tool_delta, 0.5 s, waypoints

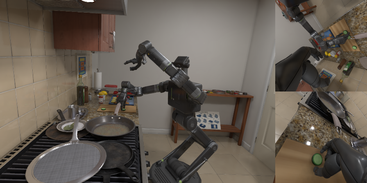R -103 478 1412, 0 100 0, -25 0 -97, 31, tips 15 14 124, 15 78 125, 7 43 74, -10 40 66, -21 39 59. L -62 92 1270, -85 40 34, -52 -49 -70, 66, tips 15 -6 124, 24 -88 125, 6 -87 126, -10 -40 66, -22 -39 60. Base. Camera 1417, 1 22 98, 100 -6 0

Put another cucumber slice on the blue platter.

R500500504499499500477t501509500i501488499m500500498r500500499l500500500 L500500500499501499501m500500500r500500500l500500500 B500500500
